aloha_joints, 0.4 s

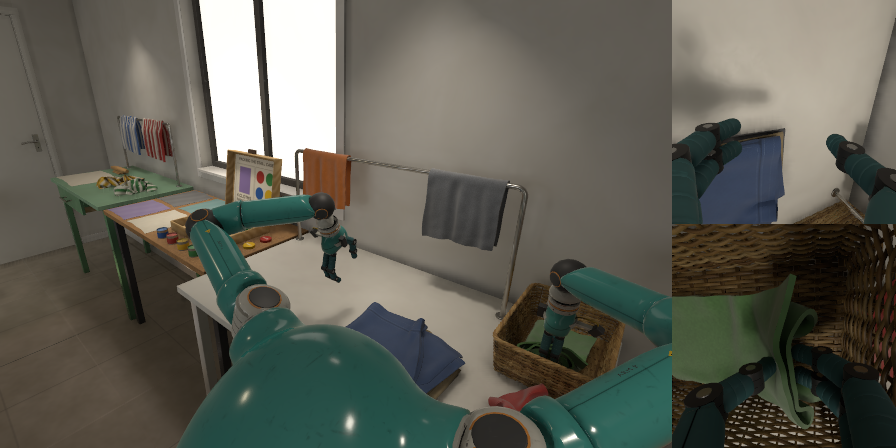R joints 128 66 -96 90 98 -73 -129, 617 -205 82, 20 0 -98, -98 1 -20, 12, tips 0 -15 145, 12 14 147, -12 14 147. L joints 114 108 -66 125 95 -79 -133, 483 343 182, 42 1 -91, 91 0 42, 79, tips 0 49 145, 12 -48 146, -12 -48 146. Torso joints 360. Base. Camera -268 -280 695, 70 61 -36, 66 -75 0
[1.988, 1.883, -1.146, 2.186, 1.653, -1.380, -2.314, 0.63, 0.000, 0.049, 0.145, 0.012, -0.048, 0.146, -0.012, -0.048, 0.146, 2.233, 1.159, -1.674, 1.575, 1.705, -1.271, -2.254, 0.10, 0.000, -0.015, 0.145, 0.012, 0.014, 0.147, -0.012, 0.014, 0.147, 0.360, 0.000, 0.000, 0.000]

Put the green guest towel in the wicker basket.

[1.987, 1.883, -1.146, 2.186, 1.653, -1.379, -2.315, 0.64, 0.000, 0.050, 0.145, 0.012, -0.048, 0.146, -0.012, -0.048, 0.146, 2.271, 1.169, -1.642, 1.559, 1.758, -1.356, -2.280, 0.08, 0.000, -0.014, 0.145, 0.012, 0.013, 0.146, -0.012, 0.013, 0.146, 0.360, 0.000, 0.000, 0.000]
